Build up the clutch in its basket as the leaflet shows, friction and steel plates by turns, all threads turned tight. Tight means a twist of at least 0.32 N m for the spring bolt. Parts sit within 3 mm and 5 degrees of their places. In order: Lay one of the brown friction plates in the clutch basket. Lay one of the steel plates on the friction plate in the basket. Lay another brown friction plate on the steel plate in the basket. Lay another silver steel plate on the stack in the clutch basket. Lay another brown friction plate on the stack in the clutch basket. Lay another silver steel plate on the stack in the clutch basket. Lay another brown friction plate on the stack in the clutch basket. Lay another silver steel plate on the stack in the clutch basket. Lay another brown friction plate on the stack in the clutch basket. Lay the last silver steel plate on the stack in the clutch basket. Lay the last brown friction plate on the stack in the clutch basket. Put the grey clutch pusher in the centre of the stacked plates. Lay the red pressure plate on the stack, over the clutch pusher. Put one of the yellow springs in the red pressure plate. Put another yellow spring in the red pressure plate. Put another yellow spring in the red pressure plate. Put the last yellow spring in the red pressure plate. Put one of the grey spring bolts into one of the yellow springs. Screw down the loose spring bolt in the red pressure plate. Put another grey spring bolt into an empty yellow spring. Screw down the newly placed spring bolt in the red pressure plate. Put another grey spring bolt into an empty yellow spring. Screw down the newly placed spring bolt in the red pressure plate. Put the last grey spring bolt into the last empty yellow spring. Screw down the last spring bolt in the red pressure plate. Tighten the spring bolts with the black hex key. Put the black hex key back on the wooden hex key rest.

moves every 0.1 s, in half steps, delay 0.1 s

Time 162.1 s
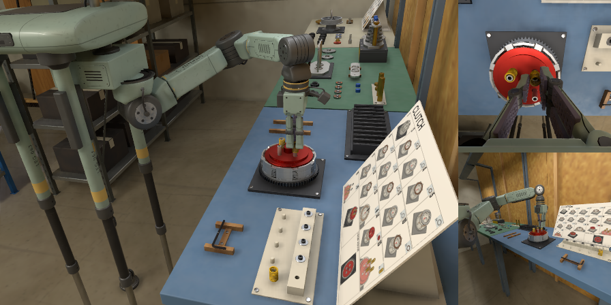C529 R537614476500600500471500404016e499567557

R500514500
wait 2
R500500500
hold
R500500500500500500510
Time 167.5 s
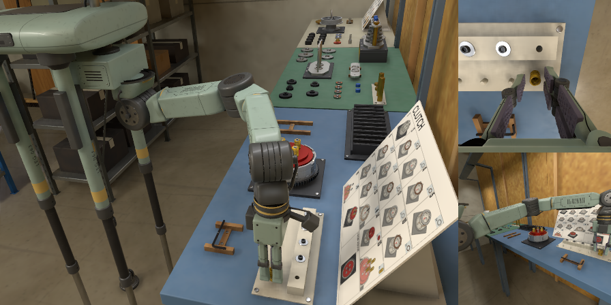C529 R512636386500600500470500405029e501577476

hold
hold
hold
hold
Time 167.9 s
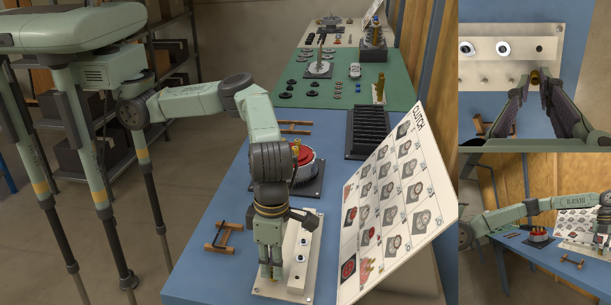C529 R512636386500600500470500405017e501577476

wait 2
R500494500
R500484500
R501470502
R501458506
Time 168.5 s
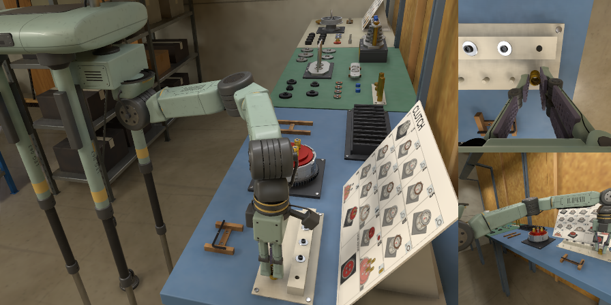C529 R512633386500600500470500405017e501575476

R504452523
R507452544
R513456574
R516464595
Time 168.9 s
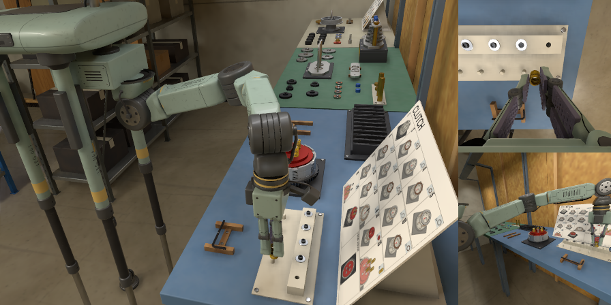C529 R514622398501600499470499405017e503570485

R519468612
R520470618
R519470616e513486610
R519470621
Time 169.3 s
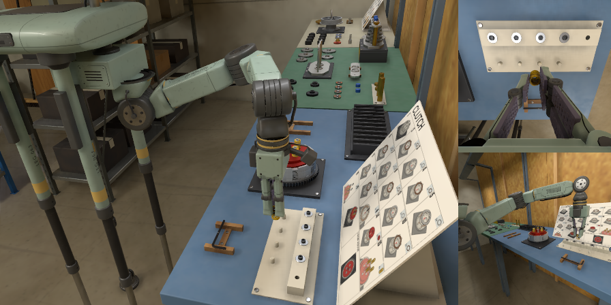C529 R517616419501600499470499405017e507565509

R520470622
R520470618
R522470621
R520472622
